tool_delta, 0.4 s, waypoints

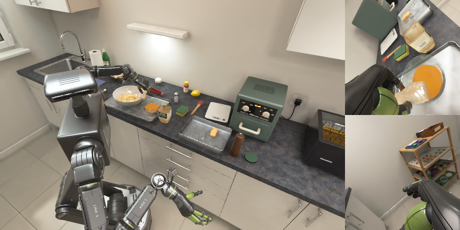R 143 802 374, 89 43 18, 19 0 -98, 96, tips 15 -12 123, 21 106 124, 4 106 126, -13 107 121, -27 101 104. L -204 772 1206, 7 98 20, -96 1 27, 13, tips 15 -28 124, 15 -65 125, 7 -45 63, -10 -43 56, -22 -42 51. Base. Camera 911, 0 63 77, 100 -1 0

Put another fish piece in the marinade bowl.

R500500499t500499500i500500500m500500500r500499500l499503498 L500501499500500500488t501490498i502510497m500500500r501500500l500500500 B529457500
